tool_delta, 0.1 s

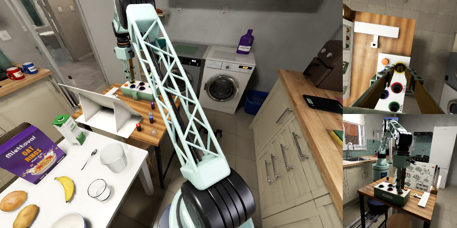R -327 531 992, -1 100 0, 35 0 94, 39. Base. Camera 659, 0 69 72, 100 0 0

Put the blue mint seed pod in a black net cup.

R482484470 B500500500
